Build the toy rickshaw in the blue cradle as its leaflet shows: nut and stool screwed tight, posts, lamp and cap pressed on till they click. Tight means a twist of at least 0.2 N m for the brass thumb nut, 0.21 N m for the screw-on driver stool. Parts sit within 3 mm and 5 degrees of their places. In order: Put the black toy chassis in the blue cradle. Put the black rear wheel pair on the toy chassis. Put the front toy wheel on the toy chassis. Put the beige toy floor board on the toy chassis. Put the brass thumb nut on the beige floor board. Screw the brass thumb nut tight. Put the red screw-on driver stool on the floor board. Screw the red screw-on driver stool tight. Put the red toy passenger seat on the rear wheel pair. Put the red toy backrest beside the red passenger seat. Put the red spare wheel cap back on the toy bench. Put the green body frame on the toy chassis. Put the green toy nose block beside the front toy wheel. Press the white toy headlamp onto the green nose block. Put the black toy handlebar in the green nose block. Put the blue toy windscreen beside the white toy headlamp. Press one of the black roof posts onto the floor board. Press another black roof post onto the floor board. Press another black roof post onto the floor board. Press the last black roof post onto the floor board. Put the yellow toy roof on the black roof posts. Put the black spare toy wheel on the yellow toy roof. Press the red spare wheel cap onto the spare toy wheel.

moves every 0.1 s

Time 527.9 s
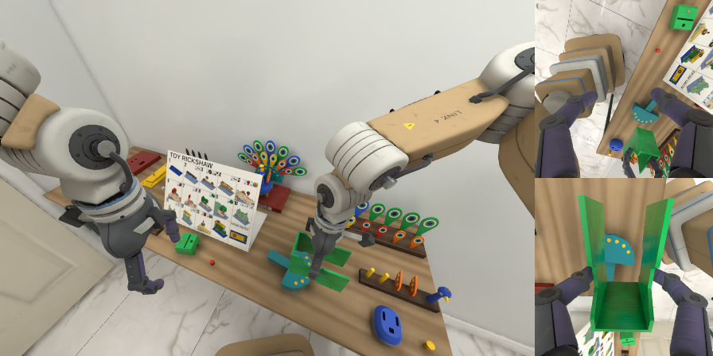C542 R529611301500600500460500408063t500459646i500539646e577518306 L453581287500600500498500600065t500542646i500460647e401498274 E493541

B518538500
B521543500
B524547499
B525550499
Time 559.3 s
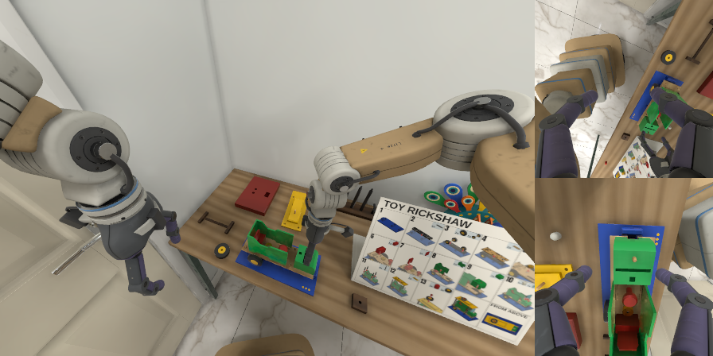C542 R534631319501600499460499408078t500453646i500547647e576532309 L454582287500600500498500600065t500542646i500460647e402498274 E493541

R522477534500512500500t500505500i500495500
R524485538500521500500t500511500i500489500
R524496538501529500500t500511500i500488500
R521508534501530500500t500511500i500488500
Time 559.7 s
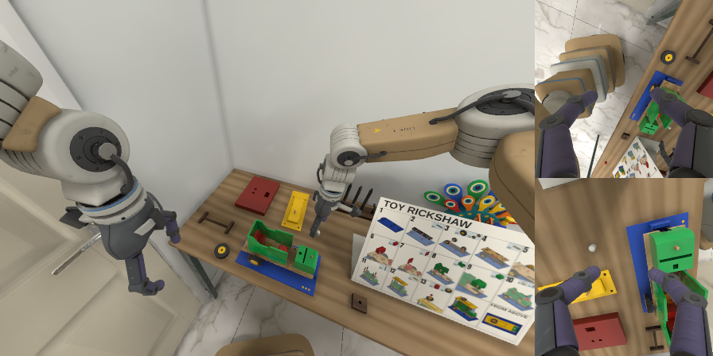C542 R543627334500600499433499425055t500465646i500536647e582529308 L454582287500600500498500600065t500542646i500460647e402498274 E493541

R520523530501523500500t500511500i500488500
R518536528501514500500t500505500i500493499e490525505
R515544524t500516496i500476493e485532503
R513543522t500505499i500492498e485539502
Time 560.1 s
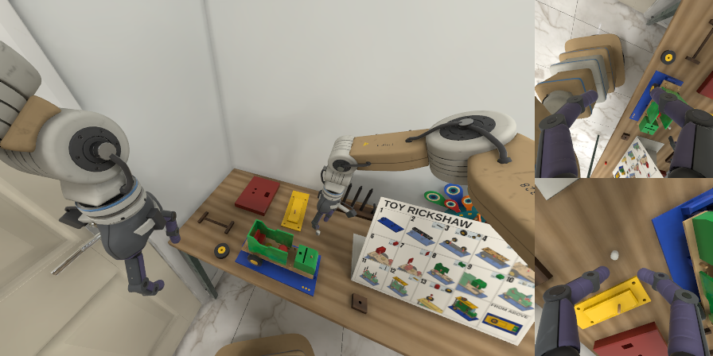C542 R550642346500600499421499439025t500478644i500519644e579539309 L454581287500600500498500600065t500542646i500460647e402498274 E493541

R510535515t500516495i500478493
R506522509502500500500t500494502i500509503
R503511504i500510504
hold
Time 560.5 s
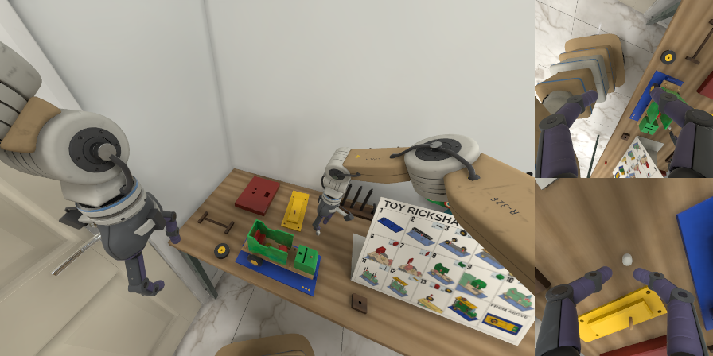C542 R553650350499600500421499439029t500476645i500522646e576549309 L454582287500600500498500600065t500542646i500460647e402498274 E493541

hold
hold
R498504498
R497509497i500501500
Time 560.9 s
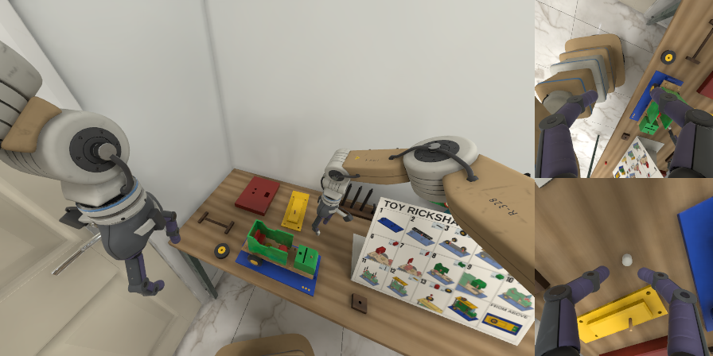C542 R552652349499600500421500439035t500474646i500525647e576550309 L454582287500600500498500600065t500542646i500460647e402498274 E493541

R496515496500500499500
R497517496
R498517496
R500514498
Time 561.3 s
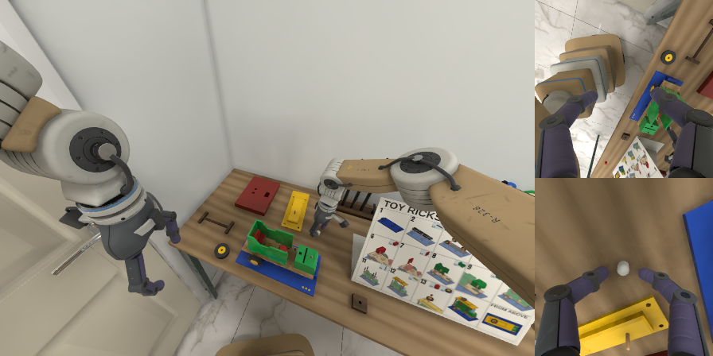C542 R551659349500600500421500439035t500474646i500526647e572555309 L454582287500600500498500600065t500542646i500460647e402498274 E493541

R500509499
R500506498
hold
hold
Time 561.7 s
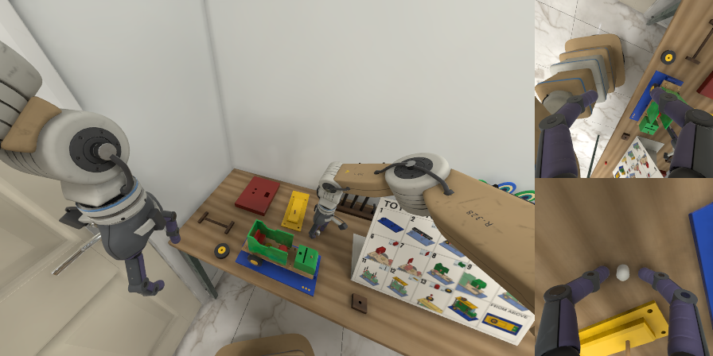C542 R551662349500600500421500439035t500474646i500526647e571558308 L454582287500600500498500600065t500542646i500460647e402498274 E493541

R500499499
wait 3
R501499498
R501499497
hold
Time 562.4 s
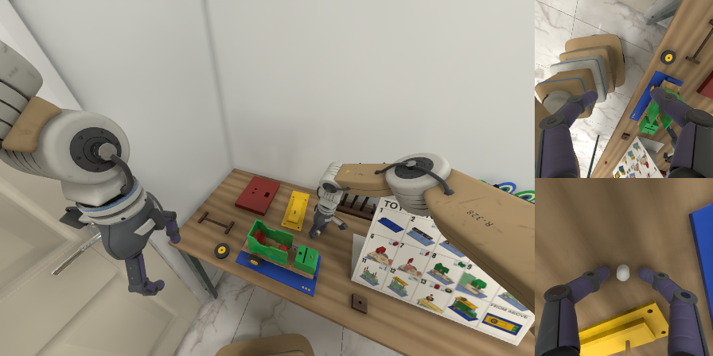C542 R551662349500600500421500439035t500474646i500525646e571558308 L454582287500600500498500600065t500542646i500460647e402498274 E493541

hold
Ri500501500
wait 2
Rt500504500i500496500
hold
Rt500504500
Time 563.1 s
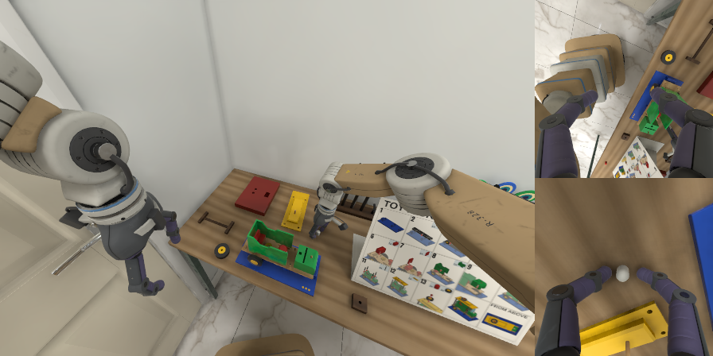C542 R551662348500600500421500439029t500477646i500523646e571558308 L454582287500600500498500600065t500542646i500460647e402498274 E493541

Rt500504500i500496500
Rt500504500i500496500
Rt500504500i500496500
Rt500504500i500496500
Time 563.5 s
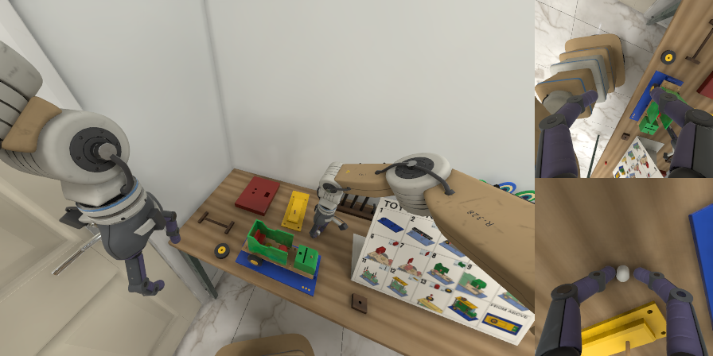C542 R551662348500600500421500439021t500482646i500519646e571558308 L454582287500600500498500600065t500542646i500460647e402498274 E493541

Rt500504500i500496500
Rt500504500i500496500
Rt500504500i500496500
Rt500504500i500496500
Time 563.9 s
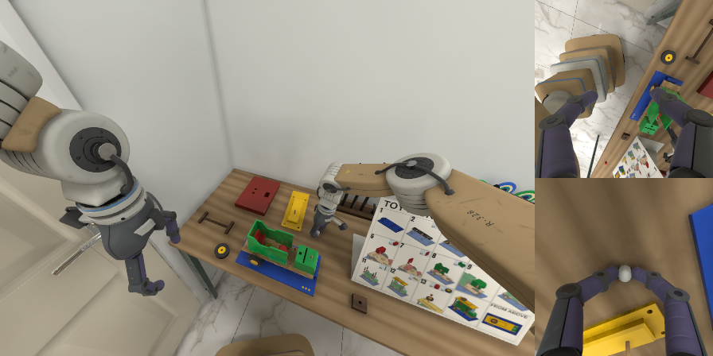C542 R551662348500600500421500439014t500486646i500516647e571558308 L454582287500600500498500600065t500542646i500460647e402498274 E493541

Rt500501500i500498500
Rt500503498i500493497
Rt500506497i500488495
Rt500508497i500488495
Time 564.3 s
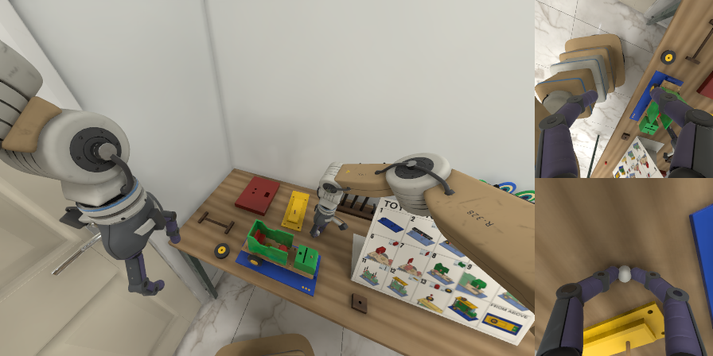C542 R552662348500600500421500439011t500487645i500515646e571558308 L454582287500600500498500600065t500542646i500460647e402498274 E493541

Rt500508497
hold
Ri500489496
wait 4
R500494498
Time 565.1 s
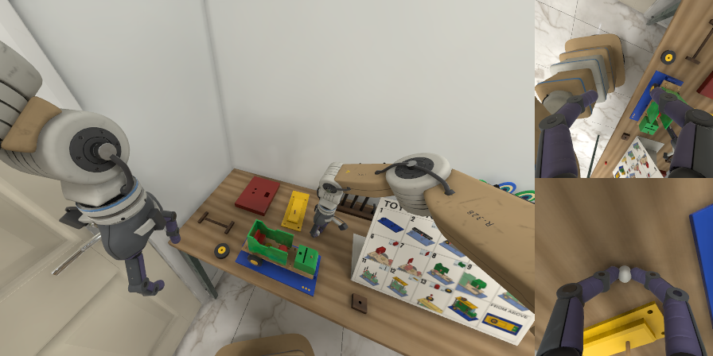C542 R551662348500600500421500439011t500487645i500515646e571558308 L454582287500600500498500600065t500542646i500460647e402498274 E493541

R500488498
R499479496e508490502
R498471493
R495462488
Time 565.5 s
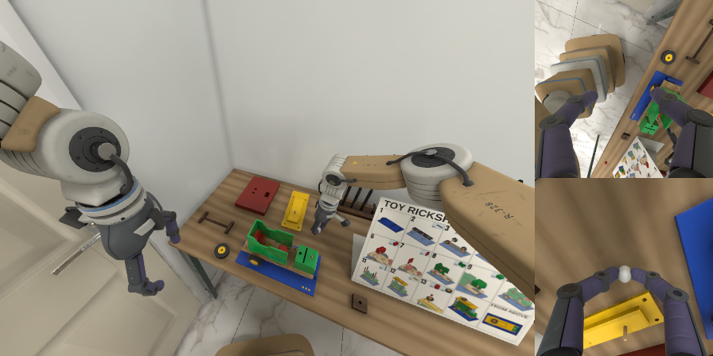C542 R551653347500600501421501439011t500487645i500515646e576553309 L454582287500600500498500600065t500542646i500460647e402498274 E493541

R492455482
R490451477500499500500
R489452474499497500500
R487461472499489500500
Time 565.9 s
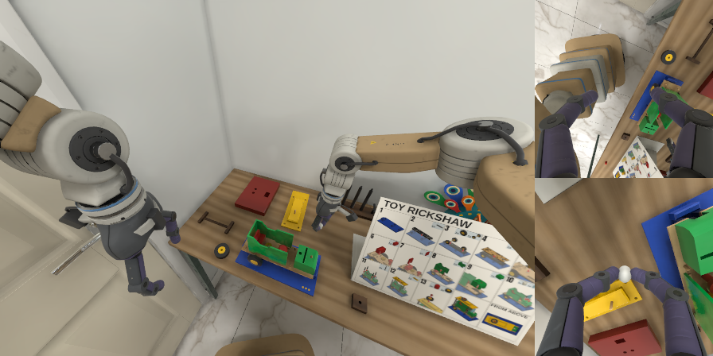C542 R546634338500600501423501436011t500487645i500515646e584541308 L454582287500600500498500600065t500542646i500460647e402498274 E493541

R486473470499480500500
R484484468499470500500
R484491466499463499500e493487500
R484496465499460499500
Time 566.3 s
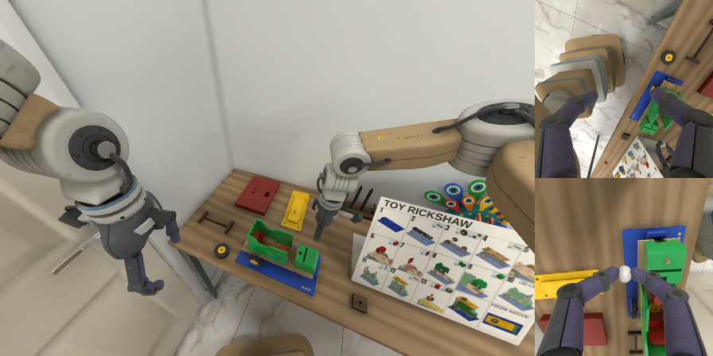C542 R540628326500600501458501409011t500487645i500515646e585533308 L454581287500600500498500600065t500542646i500460647e402497274 E493541

R484498465499459500500
R486499470499464500500
R488502474499470500500
R492504482499479500500
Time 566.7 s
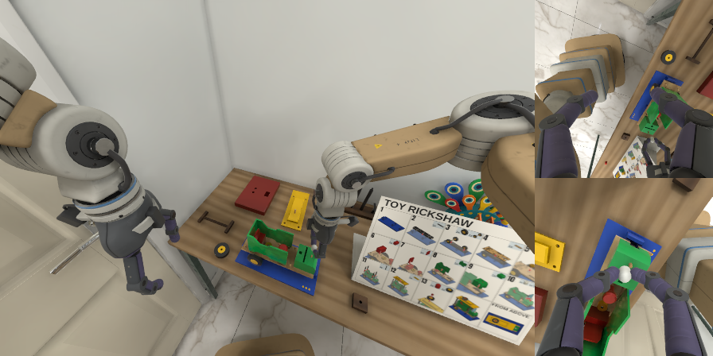C542 R534628315500600501505501400011t500487645i500515646e581532308 L454580287500600500498500600065t500542646i500460647e402497273 E493541

R496504490499489500500
R498502495499496500500
hold
R500499499
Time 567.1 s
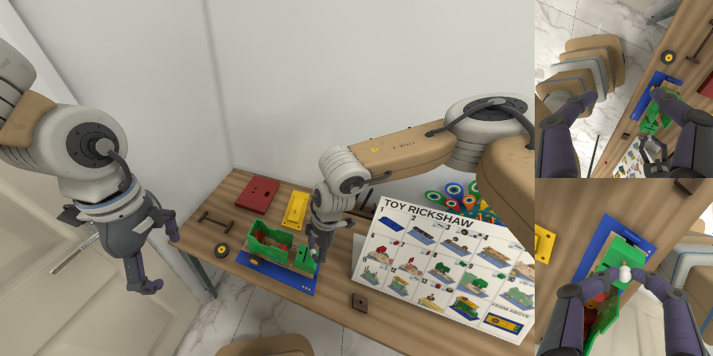C542 R534629313500600500511500401011t500487645i500515646e580532309 L454581287500600500498500600065t500542646i500460647e402497273 E493541

hold
hold
R501501499
R501503499
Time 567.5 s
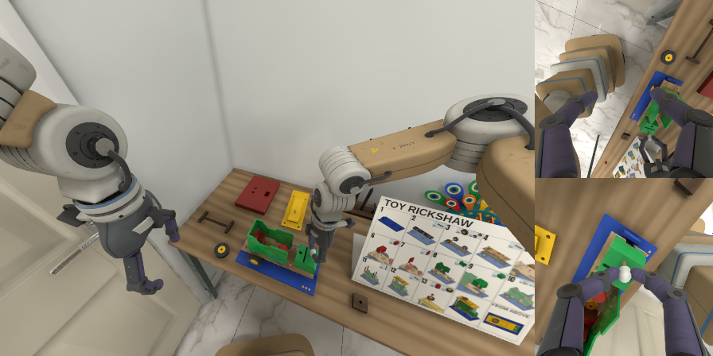C542 R534630313500600500511500401011t500487645i500515646e580533309 L454581287500600500498500600065t500542646i500460647e402497273 E493541

R501504500
R501505500
R501505500500500499500
R500503499
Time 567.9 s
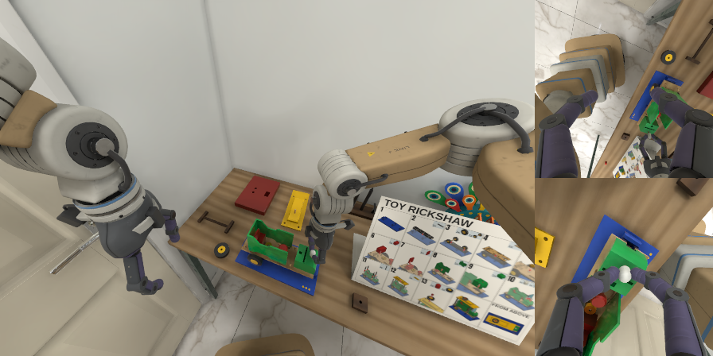C542 R534632314501600499511499401011t500487645i500515646e580534309 L454581287500600500498500600065t500542646i500460647e402497273 E493541

hold
hold
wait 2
R500499499499500501500
hold
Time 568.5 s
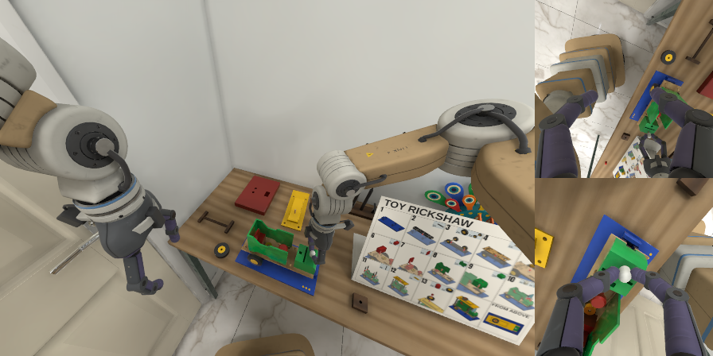C542 R534632313500600499511499401011t500487645i500515646e579535309 L454581287500600500498500600065t500542646i500460647e402497273 E493541

hold
hold
Rt500512495i500483493
Rt500516493i500478490
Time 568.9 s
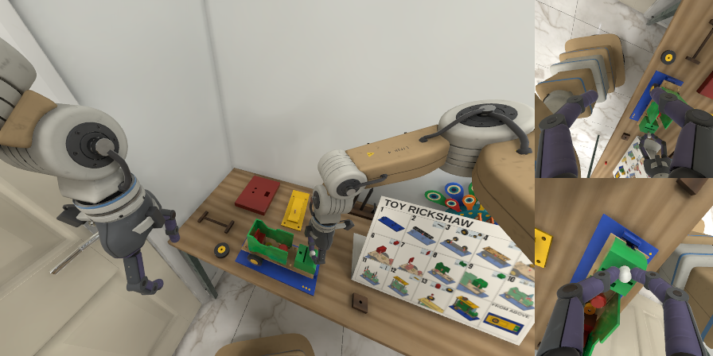C542 R534632313500600498511498401010t500488645i500514646e580535309 L454581287500600500498500600065t500542646i500460647e402497273 E493541

R500500499i500477490
R500501498i500477489
R500501498
R500500499
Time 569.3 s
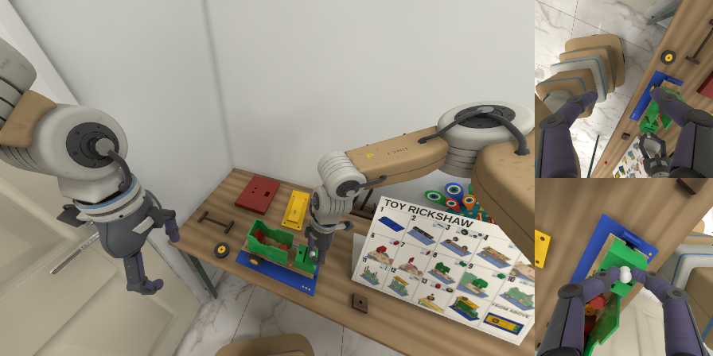C542 R534633313500600498511498401009t500488645i500514646e580535309 L454581287500600500498500600065t500542646i500460647e402497273 E493541

R500500499
R500501499
R500502499
R500502499
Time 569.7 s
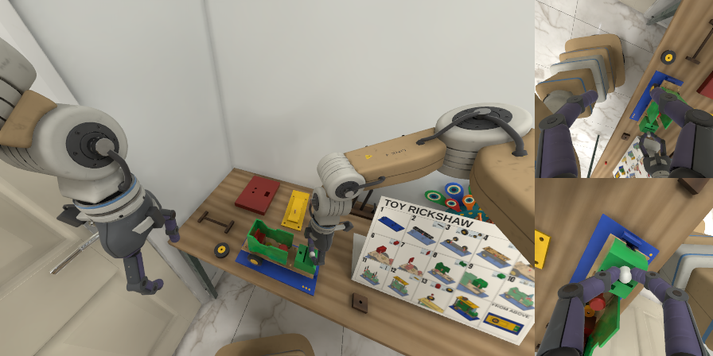C542 R534634313500600498511498401009t500488645i500514646e579536309 L454581287500600500498500600065t500542646i500460647e402497273 E493541

R500502499
R500502499
R500503499
R500502498
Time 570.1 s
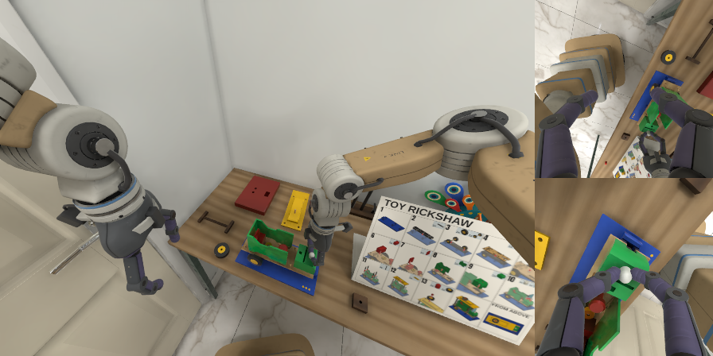C542 R534635314500600498511498401009t500489645i500515646e579537309 L454581287500600500498500600065t500542646i500460647e402497273 E493541

R500503498
hold
R500498499
hold
